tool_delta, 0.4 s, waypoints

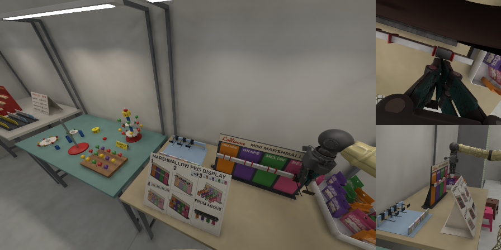R 543 534 354, 0 100 -1, 92 0 -38, 3. Base. Camera 760, 0 55 84, 100 0 0

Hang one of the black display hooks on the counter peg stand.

R500500501500500500521 B500500500
